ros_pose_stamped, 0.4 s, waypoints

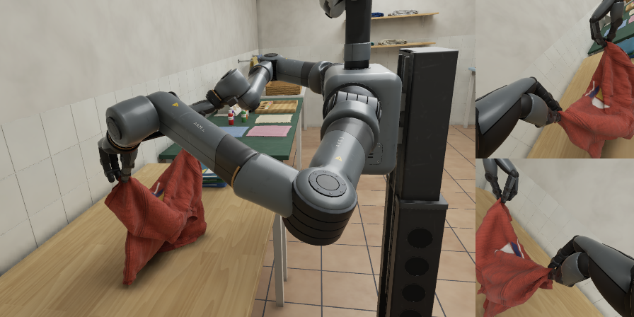R 529 32 304, 27 11 -96, 90 33 29, 0, tips 16 41 124, 24 55 125, 6 53 125, -13 47 121. L 574 310 307, 24 -20 -95, -73 61 -31, 0, tips 15 -41 124, 24 -52 125, 6 -52 125, -13 -48 121. Base. Camera 131 971 586, 24 -91 -33, -97 -23 -7
right_pose: {position: {x: 0.5289, y: 0.0319, z: 0.3038}, orientation: {x: 0.564, y: 0.812, z: 0.124, w: 0.082}}
right_gripper: {position: 0.0000}
right_thumb: {thumb_x: 0.0162, thumb_y: 0.0411, thumb_z: 0.1237}
right_index: {index_x: 0.0242, index_y: 0.0553, index_z: 0.1249}
right_middle: {middle_x: 0.0056, middle_y: 0.0531, middle_z: 0.1253}
right_ring: {ring_x: -0.0126, ring_y: 0.0474, ring_z: 0.1206}
left_pose: {position: {x: 0.5738, y: 0.3099, z: 0.3073}, orientation: {x: -0.417, y: 0.895, z: -0.141, w: 0.066}}
left_gripper: {position: 0.0000}
left_thumb: {thumb_x: 0.0148, thumb_y: -0.0410, thumb_z: 0.1240}
left_index: {index_x: 0.0239, index_y: -0.0523, index_z: 0.1255}
left_middle: {middle_x: 0.0056, middle_y: -0.0524, middle_z: 0.1247}
left_ring: {ring_x: -0.0126, ring_y: -0.0480, ring_z: 0.1214}
base: {forward: 0.0000, left: 0.0000, turn_left: 0.000}

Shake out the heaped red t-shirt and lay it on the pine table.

right_pose: {position: {x: 0.5296, y: -0.0078, z: 0.3366}, orientation: {x: 0.542, y: 0.822, z: 0.150, w: 0.095}}
right_thumb: {thumb_x: 0.0218, thumb_y: 0.0771, thumb_z: 0.1041}
right_index: {index_x: 0.0223, index_y: 0.0343, index_z: 0.1147}
right_middle: {middle_x: 0.0056, middle_y: 0.0404, middle_z: 0.1183}
right_ring: {ring_x: -0.0122, ring_y: 0.0480, ring_z: 0.1205}
left_pose: {position: {x: 0.5571, y: 0.2895, z: 0.3371}, orientation: {x: -0.454, y: 0.872, z: -0.163, w: 0.086}}
left_thumb: {thumb_x: 0.0222, thumb_y: -0.0788, thumb_z: 0.1038}
left_index: {index_x: 0.0220, index_y: -0.0281, index_z: 0.1137}
left_middle: {middle_x: 0.0056, middle_y: -0.0409, middle_z: 0.1183}
left_ring: {ring_x: -0.0122, ring_y: -0.0480, ring_z: 0.1214}
